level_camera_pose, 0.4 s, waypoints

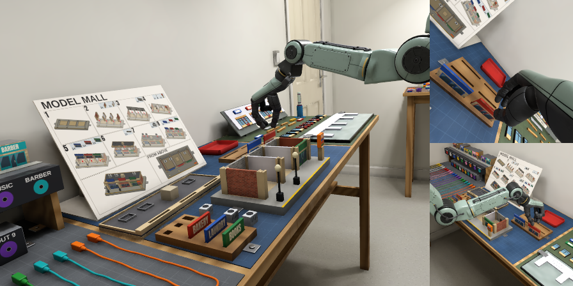R 167 182 1091, 10 97 24, -84 -4 54, 14, tips 19 39 149, 31 73 150, 9 73 150, -13 49 80. Base. Camera 281, -2 21 98, 99 10 0
R542546523510597524416496554014t500500500i500500500m500500500r500500500 B500500500

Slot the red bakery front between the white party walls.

R542556523510597524416495554014t500499500r500500499
